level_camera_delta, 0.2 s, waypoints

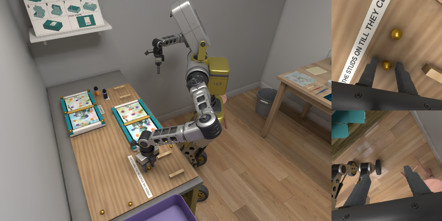R -62 811 1476, 0 100 0, -6 0 100, 66. L -94 918 667, 0 100 0, 71 0 70, 36. Base. Camera 944, -1 63 77, 100 1 0

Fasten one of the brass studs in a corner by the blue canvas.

R500500500 L500501500 B500500500
